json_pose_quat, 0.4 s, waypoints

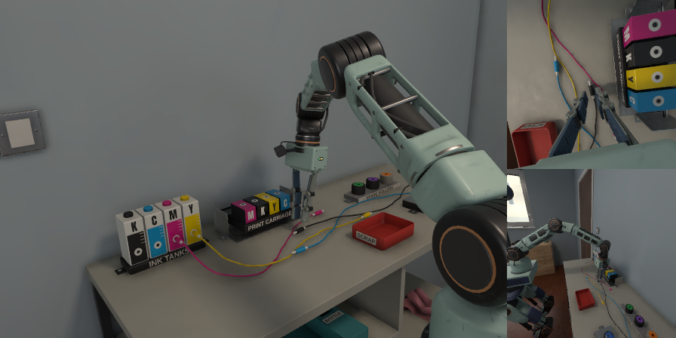R 604 -210 55, -3 17 -98, 99 14 0, 20. Base. Camera -146 447 496, 79 -54 -30, -58 -81 -6
{"arm": {"position": [0.604, -0.210, 0.055], "rotation": [0.068, -0.653, -0.752, -0.056], "gripper": 0.020}, "base": [0.000, 0.000, 0.000]}

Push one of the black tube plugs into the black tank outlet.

{"arm": {"position": [0.604, -0.211, 0.030], "rotation": [0.067, -0.654, -0.752, -0.056]}}
